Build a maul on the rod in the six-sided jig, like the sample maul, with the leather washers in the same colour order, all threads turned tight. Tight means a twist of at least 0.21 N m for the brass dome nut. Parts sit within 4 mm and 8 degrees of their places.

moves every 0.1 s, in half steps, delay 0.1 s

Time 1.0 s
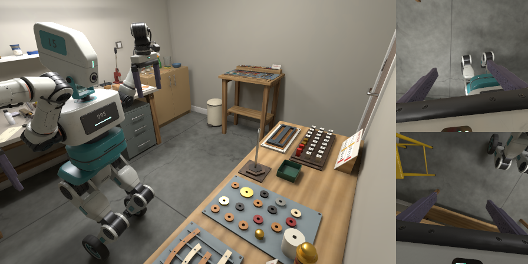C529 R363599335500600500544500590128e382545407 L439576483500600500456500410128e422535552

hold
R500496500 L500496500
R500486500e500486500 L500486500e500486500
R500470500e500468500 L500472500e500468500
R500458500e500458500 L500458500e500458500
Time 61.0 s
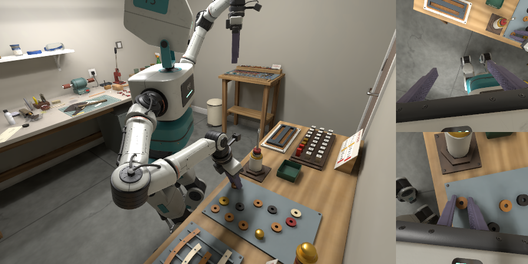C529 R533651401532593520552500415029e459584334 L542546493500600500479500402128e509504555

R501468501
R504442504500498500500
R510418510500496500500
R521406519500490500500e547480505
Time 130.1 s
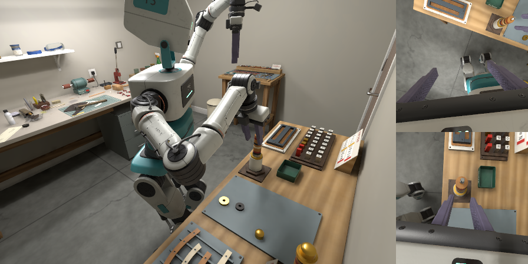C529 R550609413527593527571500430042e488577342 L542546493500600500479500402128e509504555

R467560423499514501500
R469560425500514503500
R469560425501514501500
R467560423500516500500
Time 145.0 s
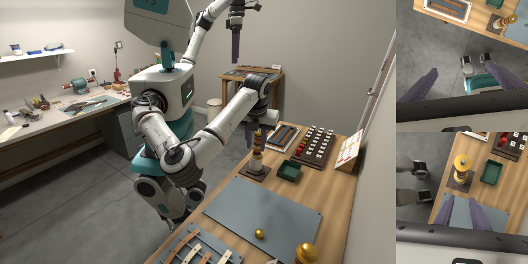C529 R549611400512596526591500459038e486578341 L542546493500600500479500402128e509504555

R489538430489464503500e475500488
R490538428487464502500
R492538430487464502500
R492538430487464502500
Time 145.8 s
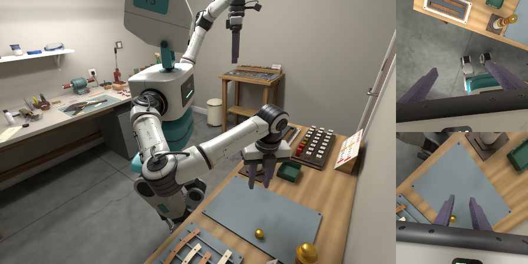C529 R545628368499599511599500512038e476579337 L542546493500600500479500402128e509504555

R492538430489464498500
R492536430489466498500
R493536437490470496500
R492538447493476496500
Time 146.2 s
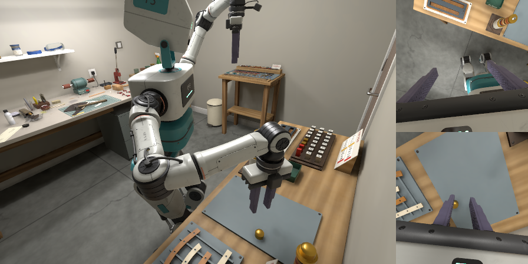C529 R543635355498600504594500535038e472580336 L542546493500600500479500402128e509504555

R496536463497486497500
R498530479499494499500
R500516492
R500504497
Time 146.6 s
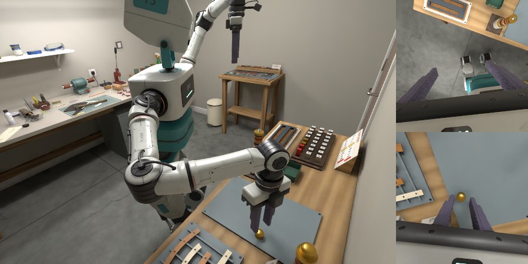C529 R542643346500600501589500546038e468581335 L542546493500600500479500402128e509504555

hold
R500500500
R500502500
R499514499
R500528497
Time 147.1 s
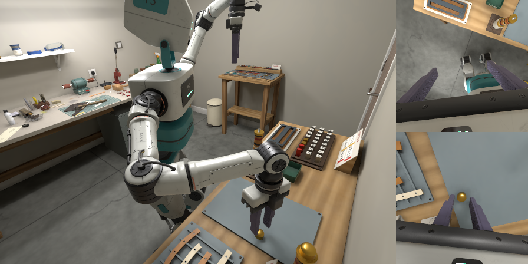C529 R542644346500600500589500546038e468581335 L542546493500600500479500402128e509504555

R500532497
R500530500
R499522501
R500514500
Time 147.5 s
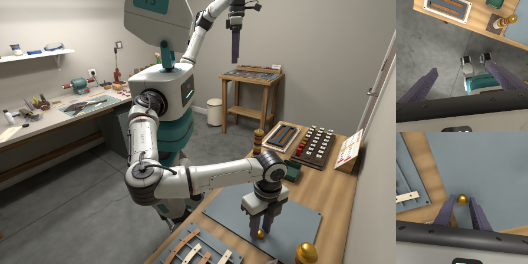C529 R542651345500600500589500546038e468583335 L542546493500600500479500402128e509504555

hold
hold
R500500500500500500462
hold
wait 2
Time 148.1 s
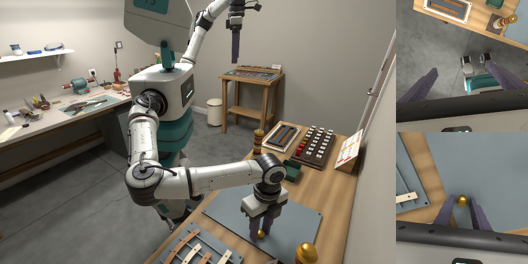C529 R542652345500600500589500546038e468583335 L542546493500600500479500402128e509504555

hold
hold
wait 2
R500486500
R500468503
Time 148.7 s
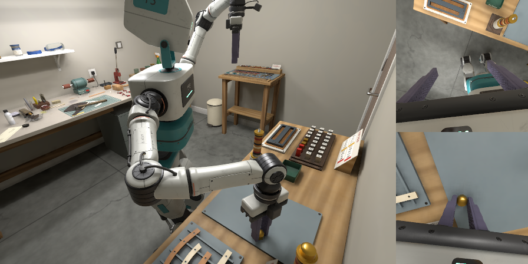C529 R542652345500600500589500546027e468583335 L542546493500600500479500402128e509504555

R503442514500494500500
R508426527500486500500
R515430546500476500500
R517444562500468500500
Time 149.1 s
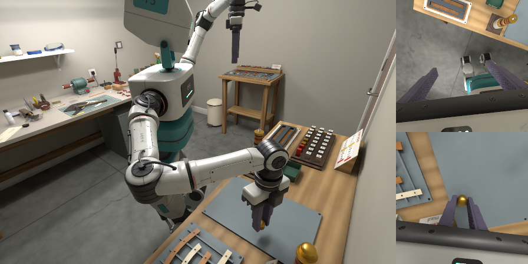C529 R543638349501600500585499553027e471580336 L542546493500600500479500402128e509504555

R518452569499464501500
R520452570500464500500
R520452570501464501500
R518452571501464501500e547472517
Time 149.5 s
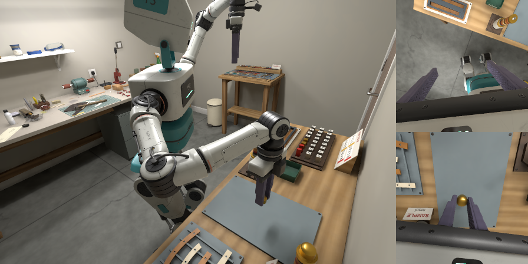C529 R547627365500600500568500574027e481579339 L542546493500600500479500402128e509504555

R518452571500464500500e543452515
R520452570500464500500e542446517
R520452570500462500500e543448524 Le499500501
R520452570503464500500e541446527
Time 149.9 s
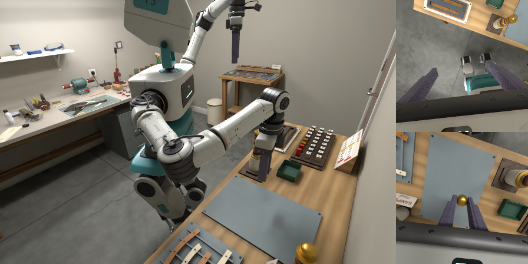C529 R551618378500600499548500588027e489570342 L542546493500600500479500402128e509504555

R518454571503464500500e538444530
R520452570500464500500e542452537
R520452570500464500500e541454541
R520454570500464500500e538452544
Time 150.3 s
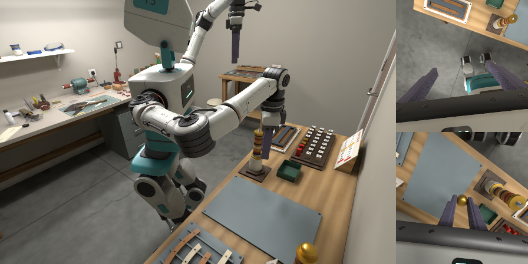C529 R555608394500600500521500598027e498559349 L542546493500600500479500402128e509504555

R518454571501464499500e539460547
R520458573501466499500e535454551
R521472580500476500500e536460558
R522486583500486500500e539478561
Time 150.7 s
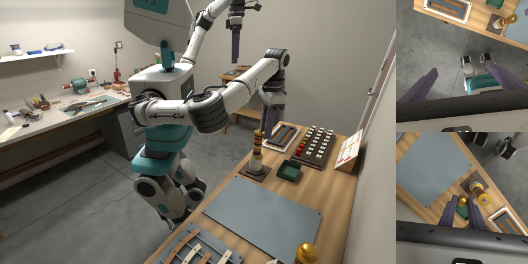C529 R560598410500600500494500600027e507549360 L542546493500600500479500402128e509504555

R517498564
R511502541501498499500
R505502518
hold
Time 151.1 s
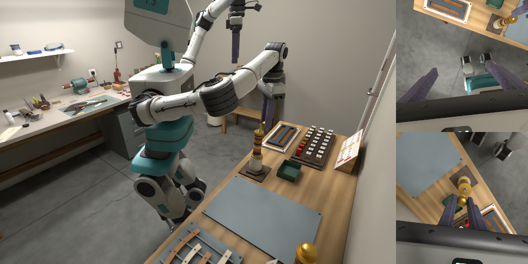C529 R563596424500600500487500599027e513546371 L542546493500600500479500402128e509504555

R500500500
hold
hold
R490500499
R479500497
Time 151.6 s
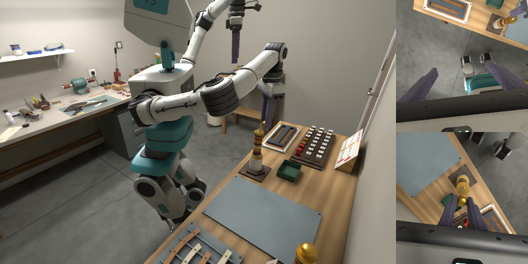C529 R563596425500600500487500599027e514546371 L542546493500600500479500402128e509504555

R474500495
R476500497
R484508499
R496516502
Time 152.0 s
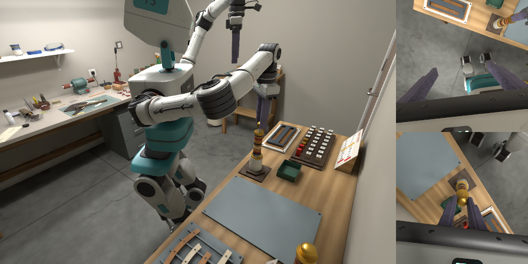C529 R558597424500600500487500599027e511546367 L542546493500600500479500402128e509504555

R500520500
R500520500
R500514500
hold
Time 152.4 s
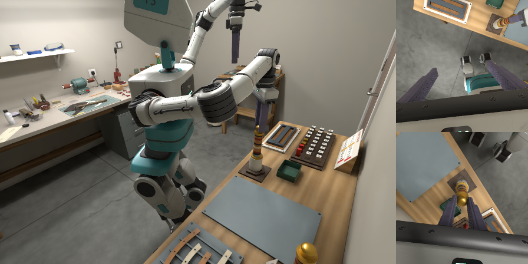C529 R558601424500600500487500599027e512548367 L542546493500600500479500402128e509504555

hold
hold
R500506500500546500500
R500506500500590500500e494486500
R500506500500606500500
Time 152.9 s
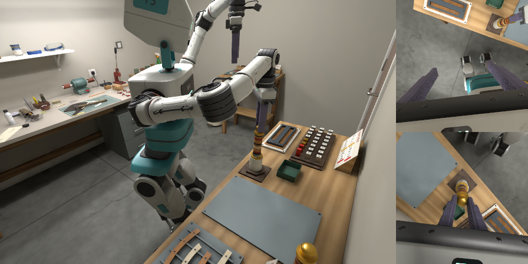C529 R558601424500600500520500598027e511546367 L542546493500600500479500402128e509505555

R500506500500608500500
R500506500501608501500
R500506500501608501500
R500506500500608500500e493480502
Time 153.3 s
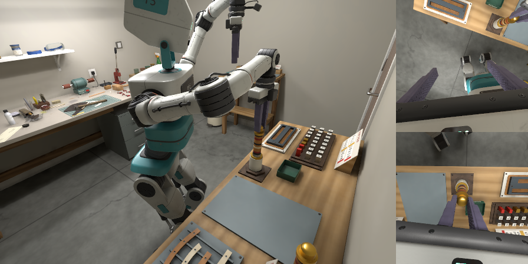C529 R558601424500600500579500561027e510544367 L542546493500600500479500402128e509505555

R500504500500606500500
R500504500500606500500
R500504500500608500500
R501504501500608500500
